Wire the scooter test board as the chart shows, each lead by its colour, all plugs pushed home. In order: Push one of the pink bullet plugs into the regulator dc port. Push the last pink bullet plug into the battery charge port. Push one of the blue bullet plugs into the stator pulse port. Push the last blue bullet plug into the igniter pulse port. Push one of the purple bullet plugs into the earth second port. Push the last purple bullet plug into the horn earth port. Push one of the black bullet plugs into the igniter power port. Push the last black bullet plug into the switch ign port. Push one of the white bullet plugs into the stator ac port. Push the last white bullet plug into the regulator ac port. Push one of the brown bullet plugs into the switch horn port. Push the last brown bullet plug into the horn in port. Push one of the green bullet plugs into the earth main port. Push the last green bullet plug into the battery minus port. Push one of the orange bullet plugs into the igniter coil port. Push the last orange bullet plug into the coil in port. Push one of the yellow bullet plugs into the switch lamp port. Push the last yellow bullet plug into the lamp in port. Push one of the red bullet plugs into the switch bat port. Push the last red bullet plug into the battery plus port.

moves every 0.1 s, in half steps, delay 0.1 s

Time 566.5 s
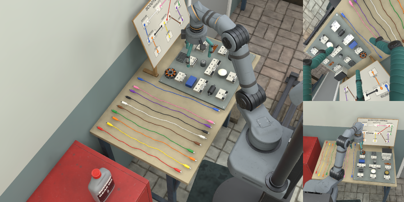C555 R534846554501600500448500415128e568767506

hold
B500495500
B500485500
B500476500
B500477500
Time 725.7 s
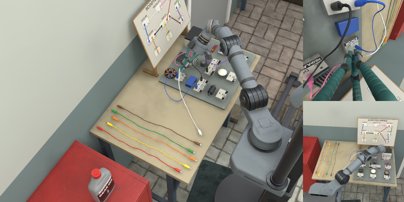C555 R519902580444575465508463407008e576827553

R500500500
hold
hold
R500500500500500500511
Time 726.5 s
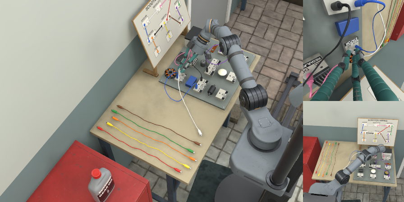C555 R519902580445576465508464407019e575826552

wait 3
R509488505
R518474509
R527444509498502499500
R527418501495504496505
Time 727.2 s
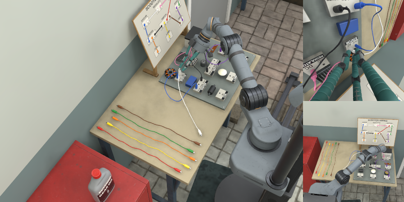C555 R522898582445576465508464407019e577825553

R522398482486510486500
R514392460474516474500
R509412435466522465500
R506438415460528457500
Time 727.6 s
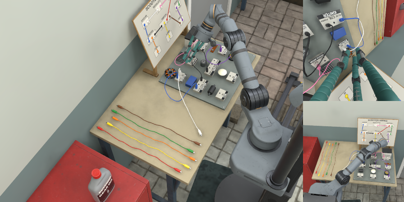C555 R526878578450578462496455411024e579815549

R508460401459532452500
R509476397462532449500
R510486395466530447500
R510494395467530445500
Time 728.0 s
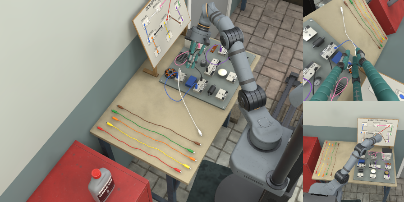C555 R528868556469580449453440435024e573802540

R510502395470532442500
R509510397474532440500
R508520401479530440500
R508530404482530437500
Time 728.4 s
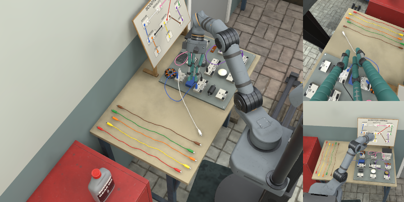C555 R530868537486578440421454459024e565794530

R506542410485530436500
R505554417489528437500
R502566427493528438500
R501578434496526438500
